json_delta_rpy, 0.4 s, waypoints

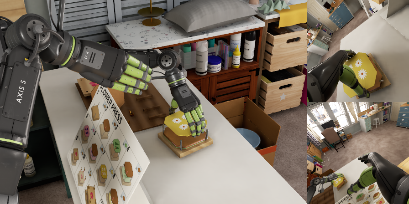R 412 -241 479, 38 68 -63, 82 -56 -11, 96, tips 15 -12 123, 21 106 124, 4 106 125, -13 107 122, -28 104 102. L 621 66 75, 0 2 -100, -37 93 2, 96, tips 16 23 117, 21 -116 118, 4 -114 120, -13 -114 117, -28 -105 102. Base. Camera 357 -999 870, 13 83 -54, 98 -17 -4

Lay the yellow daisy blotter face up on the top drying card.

{"right": {"position": {"x": 0.0, "y": 0.1, "z": 0.0}}, "left": {"position": {"x": -0.1, "y": 1.0, "z": -1.1}, "rotation": {"roll": 0.0, "pitch": 0.1, "yaw": -0.5}, "thumb": {"thumb_x": -0.7, "thumb_y": -2.4, "thumb_z": 0.9}, "index": {"index_x": 0.0, "index_y": 2.6, "index_z": 0.9}, "middle": {"middle_x": 0.0, "middle_y": 1.2, "middle_z": 0.2}, "ring": {"ring_x": 0.4, "ring_y": 2.6, "ring_z": 1.0}, "little": {"little_x": -1.2, "little_y": -2.8, "little_z": -1.8}}, "base": {"forward": -0.2, "left": -0.1, "turn_left": 0.0}}
